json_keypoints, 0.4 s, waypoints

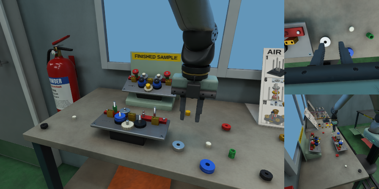R 513 -145 105, 1 0 -100, 0 -100 0, 30. Base. Camera 92 -137 345, 87 29 -39, 31 -95 -1
{"arm": {"points": [511.3, -144.9, 224.9, 512.7, -120.1, 104.8, 512.5, -170.5, 105.0]}, "base": [0.0, 0.0, 0.000]}

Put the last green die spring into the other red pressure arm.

{"arm": {"points": [497.5, -269.4, 173.5, 497.5, -244.3, 53.4, 497.3, -294.8, 53.5]}, "base": [0.0, -0.1, 0.000]}
